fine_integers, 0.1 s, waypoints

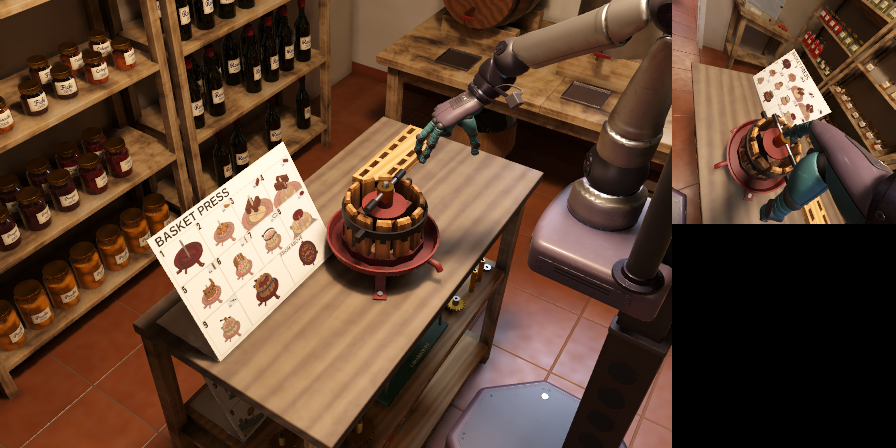R 381 74 311, 0 0 -100, 69 72 0, 96, tips 14 -12 122, 24 105 124, 6 107 126, -10 40 66, -21 39 59. Base. Camera -136 1162 1119, 46 -61 -65, -80 -60 0
38067,7408,31131,-11743,-29138,-1,9600,1398,-1208,12229,2435,10541,12441,573,10671,12589,-965,4045,6576,-2125,3856,5927,0,0,0

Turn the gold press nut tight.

37732,6755,31303,-11659,-29109,-29,9600,1388,-1203,12212,2418,10571,12466,582,10705,12636,-970,4041,6561,-2104,3848,5884,1,-88,-2
